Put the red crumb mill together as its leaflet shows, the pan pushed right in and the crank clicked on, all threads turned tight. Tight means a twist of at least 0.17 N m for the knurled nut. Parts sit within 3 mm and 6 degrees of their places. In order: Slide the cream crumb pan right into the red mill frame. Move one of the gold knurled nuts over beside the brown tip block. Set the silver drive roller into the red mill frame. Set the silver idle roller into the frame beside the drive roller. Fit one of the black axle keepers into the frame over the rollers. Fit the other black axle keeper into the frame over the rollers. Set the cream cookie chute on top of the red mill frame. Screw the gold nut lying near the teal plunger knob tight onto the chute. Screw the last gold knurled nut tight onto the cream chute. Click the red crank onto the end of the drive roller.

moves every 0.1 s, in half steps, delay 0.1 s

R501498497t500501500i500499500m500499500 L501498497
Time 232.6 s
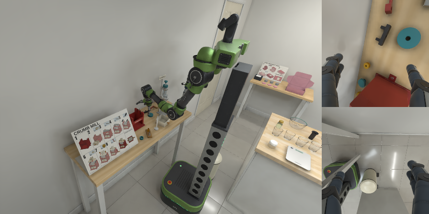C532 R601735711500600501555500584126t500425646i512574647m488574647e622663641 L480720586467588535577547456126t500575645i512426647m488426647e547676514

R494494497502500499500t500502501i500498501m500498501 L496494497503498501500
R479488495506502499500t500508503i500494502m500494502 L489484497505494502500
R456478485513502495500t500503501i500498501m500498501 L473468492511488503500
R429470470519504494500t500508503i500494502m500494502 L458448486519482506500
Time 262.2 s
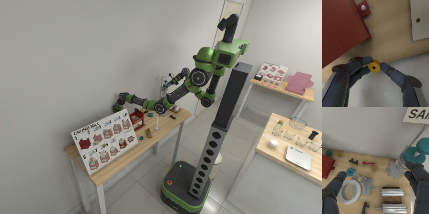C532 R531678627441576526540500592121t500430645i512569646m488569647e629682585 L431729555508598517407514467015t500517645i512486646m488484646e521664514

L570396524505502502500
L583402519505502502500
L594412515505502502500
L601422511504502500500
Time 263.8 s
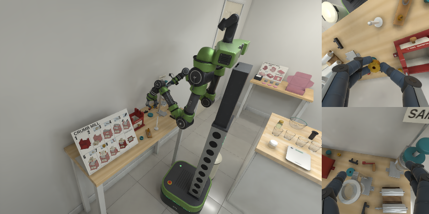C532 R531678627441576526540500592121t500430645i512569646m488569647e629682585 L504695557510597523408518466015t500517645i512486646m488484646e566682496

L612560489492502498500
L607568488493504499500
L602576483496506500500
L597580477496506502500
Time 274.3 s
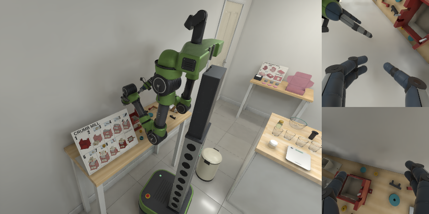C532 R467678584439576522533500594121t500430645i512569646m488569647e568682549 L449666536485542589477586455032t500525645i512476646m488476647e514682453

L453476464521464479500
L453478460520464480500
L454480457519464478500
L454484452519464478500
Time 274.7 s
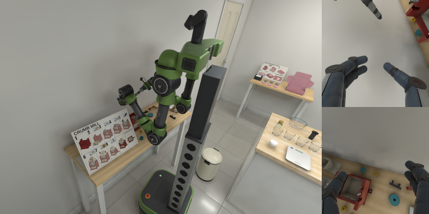C532 R467678584439576522533500594121t500430645i512569646m488569647e568682549 L439661529469534589501594465032t500525645i512476646m488476647e513682453

L455486450519464478500
L456488447519462478500
L458488446519462478500
L459490444519462478500
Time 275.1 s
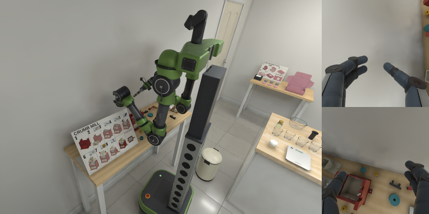C532 R467678584439576522533500594121t500430645i512569646m488569647e568682549 L431659521455530584518595476032t500525645i512476646m488476647e513682452

L462492440519464478500
L462496436519464478500
L464498435517464479500
L467500432517462479500
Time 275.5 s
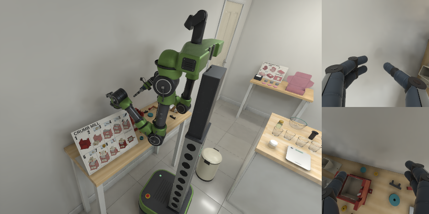C532 R467678584439576522533500594121t500430645i512569646m488569647e568682549 L423658510441528576535593493032t500525645i512476646m488476647e513682452

L469502431517462479500
L472504429519462478500
L473504426519462478500
L475506426519462478500
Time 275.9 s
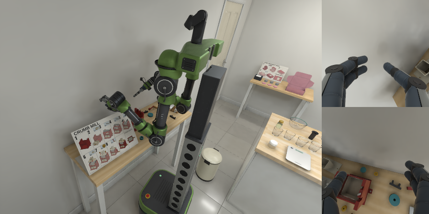C532 R467678584439576522533500594121t500430645i512569646m488569647e568682549 L416659496427529562548586515032t500525645i512476646m488476647e515682451

L479508424517464479500
L483510422517464479500
L484512420517462479500
L487514418518462481500
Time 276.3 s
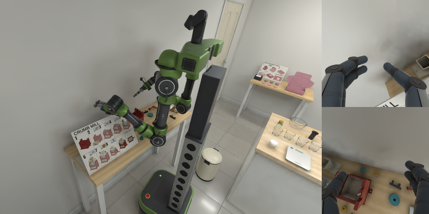C532 R467678584439576522533500594121t500430645i512569646m488569647e568682549 L412661482419534548553577535032t500525645i512476646m488476647e515682450

L492514418520462480500
L495516417520462480500
L497516416520462480500
L499518415518462481500
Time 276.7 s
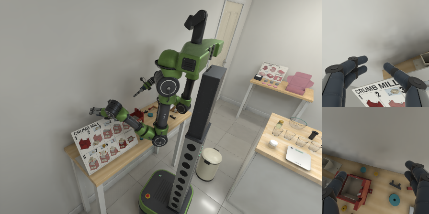C532 R467678584439576522533500594121t500430645i512569646m488569647e568682549 L410664469415539535552567553032t500525645i512476646m488476647e517682451

L503520415518462481500
L507520413518462481500
L511522412520462480500
L515524412520462480500
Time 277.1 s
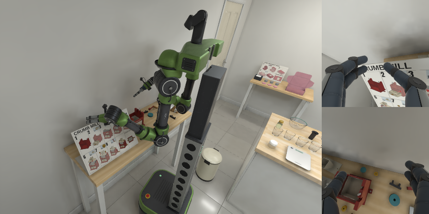C532 R467678584439576522533500594121t500430645i512569646m488569647e568682549 L410668452414547518544552573032t500525645i512476646m488476647e518682451

L517526411518462481500
L521526410519460483500
L525528410519460483500
L530530410519460485500
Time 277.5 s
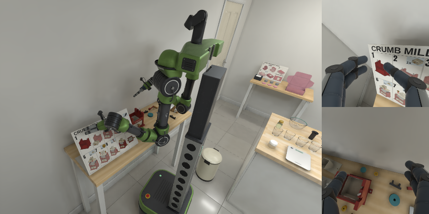C532 R467678584439576522533500594121t500430645i512569646m488569647e568682549 L413673436417556505530538588032t500525645i512476646m488476647e518682451

L533532408519460485500
L539534406519460485500
L542536404519460485500
L548542402518460487500
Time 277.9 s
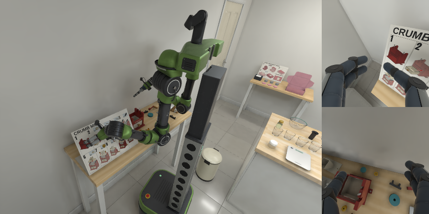C532 R467678584439576522533500594121t500430645i512569646m488569647e568682549 L419680419423564493511524596032t500525645i512476646m488476647e519682452

L554544401518460487500
L561550402518460487500
L567552404517462488500
L570558407516464491500
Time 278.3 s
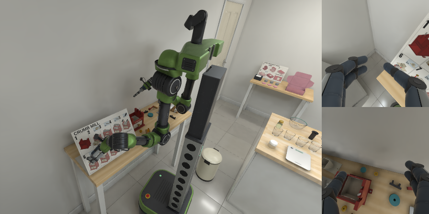C532 R467678584439576522533500594121t500430645i512569646m488569647e567682549 L429688401431571483489513599032t500525645i512476646m488476647e519682454

L572564413514466492500
L576570420513468494500
L578576430511472495500
L579582441512476497500
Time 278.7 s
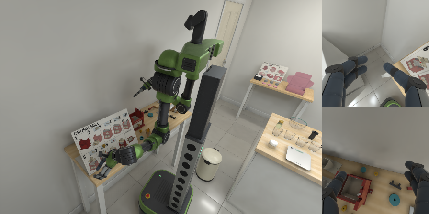C532 R467678584439576522533500594121t500430645i512569646m488569647e567682549 L442701386438575477471505595032t500525645i512476646m488476647e519682455

L573582454510480498500
L559568469506484499500
L543548483504490500500
L524526494
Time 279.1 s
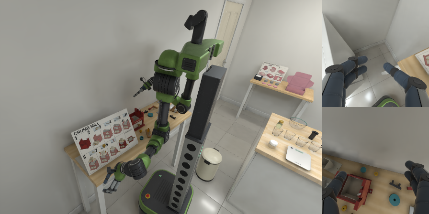C532 R467678584439576522533500594121t500430645i512569646m488569647e567682549 L452713379440576475461500592032t500525645i512476646m488476647e519682458

hold
L504502500
hold
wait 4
L503500501
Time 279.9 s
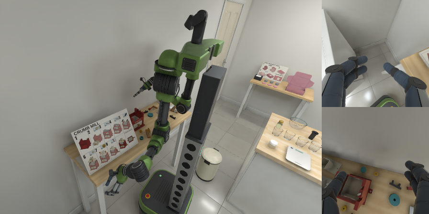C532 R467678584439576522533500594121t500430645i512569646m488569647e567682549 L454715379441577475461500592032t500525645i512476646m488476647e519682458

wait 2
B501503500
B503513500
B505526500
B508538501
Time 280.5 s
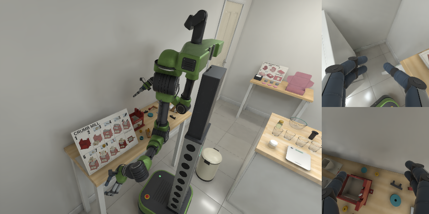C532 R465678581439576521533501594121t500430645i512569646m488569647e564682544 L451714376440576474461500592032t500525645i512476646m488476647e515682454

B510547501
B511553501
B511554501
B510551501
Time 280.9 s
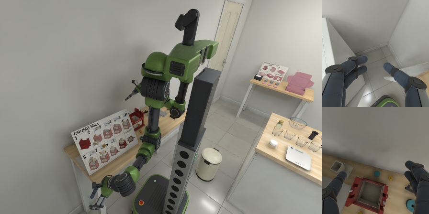C532 R448678561439576521533500594121t500430645i512569646m488569647e549682527 L435715356441577475460500592032t500525645i512476646m488476647e501682436

B509544500
B507534500
B504522500
hold
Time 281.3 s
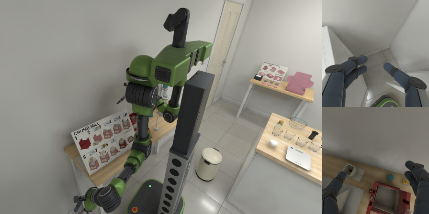C532 R438678548439576522533500594121t500430645i512569646m488569647e539682514 L425715343441577475460500592032t500525645i512476646m488476647e491682424

hold
hold
hold
hold
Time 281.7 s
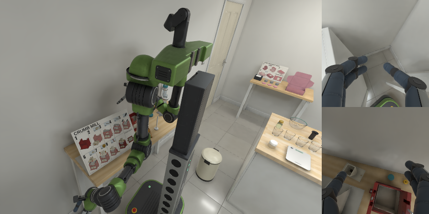C532 R440678550439576521533500594121t500430645i512569646m488569647e539682514 L427714345441576474460500592032t500525645i512476646m488476647e491682424

hold
hold
hold
hold
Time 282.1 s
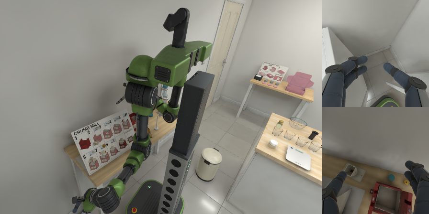C532 R438678548439576521533500594121t500430645i512569646m488569647e539682514 L426715343441577475460500592032t500525645i512476646m488476647e491682423

hold
R503502516504500500500t500509500i500491500m500491500
R503504531511502500500t500513500i500488500m500488500
R512512561518504496500t500512500i500488500m500488500
